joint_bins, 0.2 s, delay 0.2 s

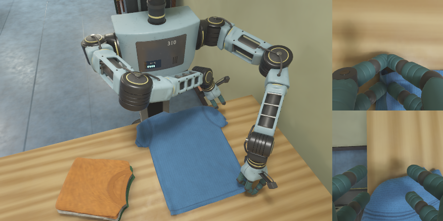R joints 96 -14 -106 103 -109 44 -51, 237 245 884, 2 53 -85, 100 -4 0, 45, tips 19 -31 131, 19 30 131, -19 30 130, -19 -30 130. L joints 92 34 -114 77 -101 53 -39, 630 200 830, 37 0 -93, 0 -100 1, 0, tips 19 4 131, 19 -5 133, -19 -8 129, -19 7 128. Torso joints 660. Base. Camera 711 -173 1567, -57 19 -80, 30 95 1

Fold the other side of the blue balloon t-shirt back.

118 124 124 126 114 133 141 96 128 127 129 128 130 129 128 130 129 128 125 129 127 128 128 128 128 128 128 0 128 128 128 128 128 128 128 128 128 128 128 128 129 128 128 128
